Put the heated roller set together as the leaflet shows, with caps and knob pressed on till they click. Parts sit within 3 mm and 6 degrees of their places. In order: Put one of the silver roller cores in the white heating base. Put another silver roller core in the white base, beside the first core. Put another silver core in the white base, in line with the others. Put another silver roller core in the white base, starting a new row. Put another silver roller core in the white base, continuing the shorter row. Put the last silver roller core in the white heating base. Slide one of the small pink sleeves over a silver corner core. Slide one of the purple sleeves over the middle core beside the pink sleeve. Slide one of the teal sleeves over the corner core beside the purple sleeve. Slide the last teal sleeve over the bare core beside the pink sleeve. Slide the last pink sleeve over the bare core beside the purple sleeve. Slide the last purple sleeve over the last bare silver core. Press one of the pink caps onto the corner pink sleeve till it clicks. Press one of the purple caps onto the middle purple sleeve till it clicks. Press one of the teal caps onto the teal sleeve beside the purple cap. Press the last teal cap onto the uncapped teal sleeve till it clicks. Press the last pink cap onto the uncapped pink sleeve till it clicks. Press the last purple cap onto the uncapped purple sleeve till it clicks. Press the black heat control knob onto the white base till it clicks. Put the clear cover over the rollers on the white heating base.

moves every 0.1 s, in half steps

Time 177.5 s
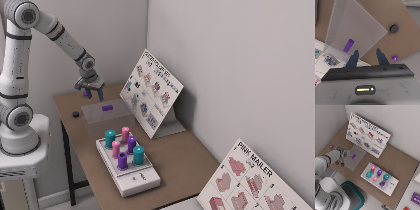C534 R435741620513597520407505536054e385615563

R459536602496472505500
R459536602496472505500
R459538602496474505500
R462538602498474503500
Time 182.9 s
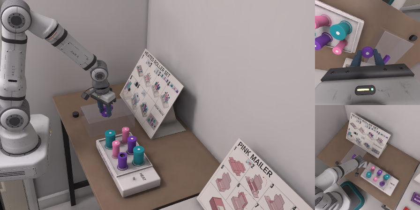C534 R454733575508599511423499563035e383613549

R545490393498524499500
R543492392497524498500
R543494392497526500500
R543496392497526500500
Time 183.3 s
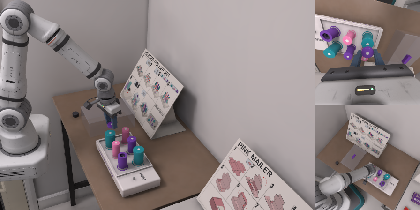C534 R463732552510599509436499577035e386613545

R544498390497526500500
R543504392497524500500
R542512393498524499500
R541522401498524499500
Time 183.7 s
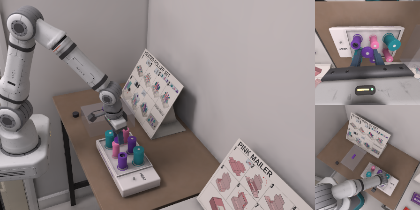C534 R472733529512599507451500587035e394615539

R529528429498516499500
R517530462497508500500
R507522485
R504510495
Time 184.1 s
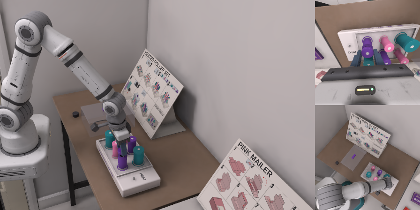C534 R476738521512599505456501590035e401618535

R500504500
hold
hold
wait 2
R500506500501500498500
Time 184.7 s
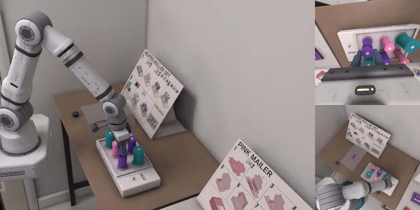C534 R476739522512599505456501590035e402618535

R502514501
R500516500
R500512500
R500512500
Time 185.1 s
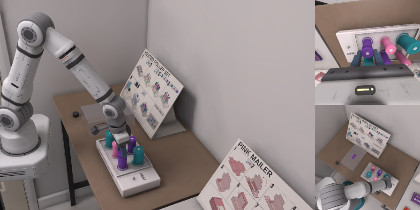C534 R476742522512599506456500590035e403619534

R500516500
R500516500
R502520501
hold
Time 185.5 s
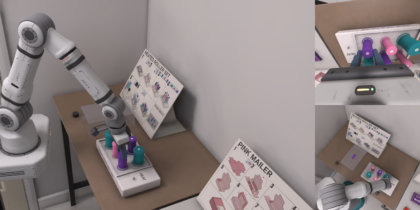C534 R476743522513599506456501590035e404619534

R502520501
hold
hold
R500510500
R500502500
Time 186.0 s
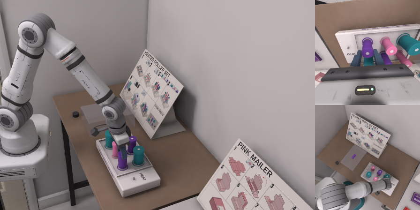C534 R476743522513599506456500590035e404619534

R500494500
R500490500
R499490502
hold
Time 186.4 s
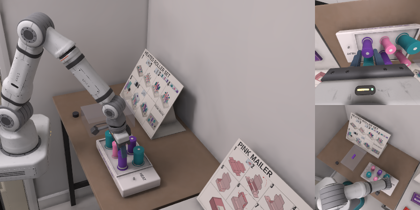C534 R476741522512599506456500590035e403619534

R500498500
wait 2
R500504500
R500510500
hold
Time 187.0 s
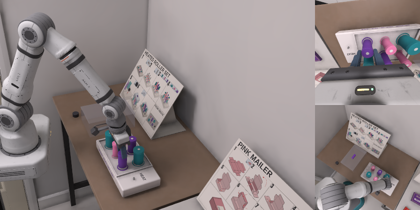C534 R476742522512599506456500590035e404619534

R500504500500500500513
hold
hold
hold
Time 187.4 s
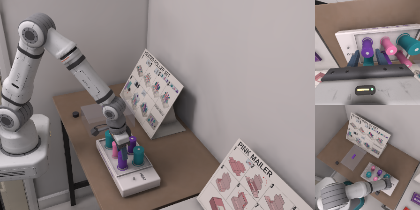C534 R476743522512599506456500590048e404619534

hold
hold
R496468505502502501500
R488438516502504501500
R471434541499510502500
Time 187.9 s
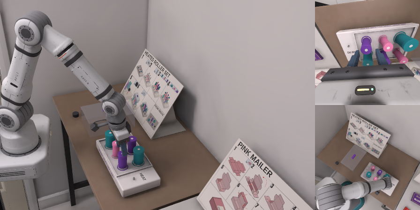C534 R475736523512599506458500591048e399617536

R456448567499516502500
R448468584500520503500
R443484587502522504500
R442494589501522506500
